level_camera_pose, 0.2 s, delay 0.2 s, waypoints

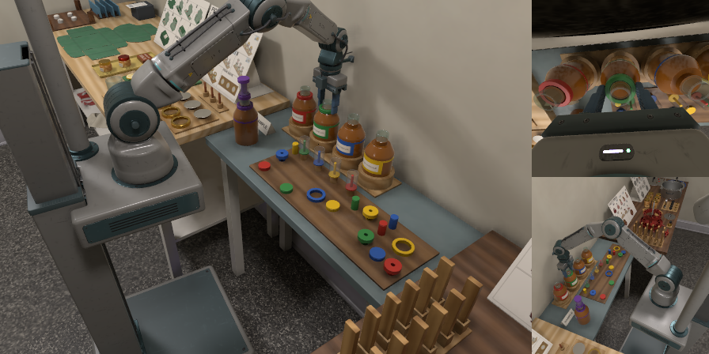R 190 657 1220, 1 100 1, 56 0 -83, 54. Base. Camera 816, -1 61 79, 100 2 0
R548664555501600501556500417054 B500500500

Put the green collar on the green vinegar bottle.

R548665555501600501555500417044
